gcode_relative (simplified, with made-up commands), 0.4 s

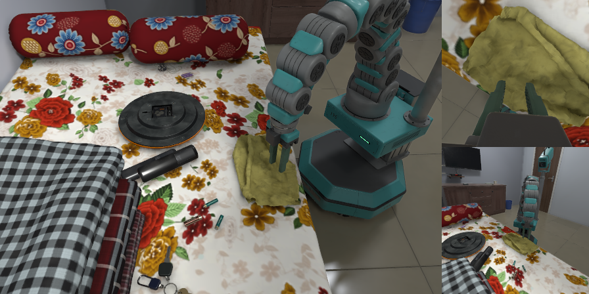R 588 156 71, 0 1 -100, 9 -100 -1, 29. Camera 1035 641 771, -34 -62 -70, -87 49 -1

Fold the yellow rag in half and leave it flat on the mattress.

G91 G1 X-0.1 Y-35.6 Z0.0 A-0.1 B-0.1 C16.0 S29.0
